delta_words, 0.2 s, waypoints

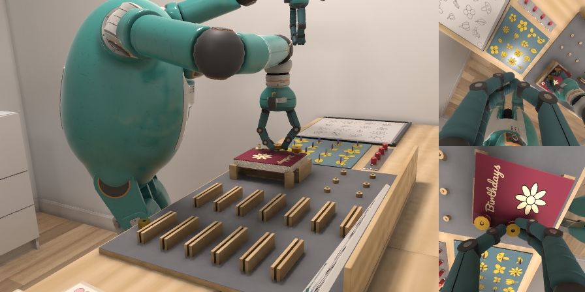R 137 288 1061, -1 100 -1, -97 0 26, 14, tips 0 -17 145, 12 13 146, -12 16 147. L 229 38 1281, 1 100 0, 1 0 -100, 0, tips 0 5 144, 12 -4 147, -12 -4 147. Base. Camera 375, -1 26 97, 100 5 0

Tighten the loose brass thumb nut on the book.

R right 1 up 1 cw 29 close 14t500509497i500491496m500490496 L down 1t500499499i500503499m500503499
